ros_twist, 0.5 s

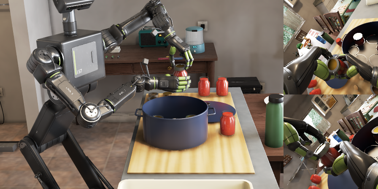R 468 268 1024, 15 99 -8, 99 -15 0, 51, tips 15 11 124, 20 77 125, 4 78 125, -13 80 121, -28 82 109. L 466 250 1086, -4 4 -100, -100 -9 4, 51, tips 16 -14 124, 24 -80 125, 6 -79 125, -10 -43 56, -22 -42 51. Base. Camera 1488 -1437 1634, -56 76 -33, 81 58 -5

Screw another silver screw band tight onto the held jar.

right_twist: {linear: {x: 0.000, y: -0.001, z: 0.000}, angular: {x: 0.00, y: 0.00, z: 0.00}}
right_gripper: {position: 0.036}
right_thumb: {thumb_x: 0.000, thumb_y: 0.000, thumb_z: 0.000}
right_index: {index_x: 0.000, index_y: 0.000, index_z: 0.000}
right_middle: {middle_x: 0.000, middle_y: 0.000, middle_z: 0.000}
right_ring: {ring_x: 0.000, ring_y: 0.000, ring_z: 0.000}
right_little: {little_x: 0.000, little_y: 0.000, little_z: 0.000}
left_twist: {linear: {x: 0.000, y: -0.003, z: -0.002}, angular: {x: -0.07, y: 0.07, z: -1.74}}
left_gripper: {position: 0.036}
left_thumb: {thumb_x: -0.002, thumb_y: -0.003, thumb_z: -0.002}
left_index: {index_x: -0.001, index_y: 0.003, index_z: -0.001}
left_middle: {middle_x: 0.002, middle_y: 0.002, middle_z: -0.002}
left_ring: {ring_x: 0.000, ring_y: 0.000, ring_z: 0.000}
left_little: {little_x: 0.000, little_y: 0.000, little_z: 0.000}
cmd_vel: {linear: {x: 0.000, y: 0.000}, angular: {z: 0.000}}
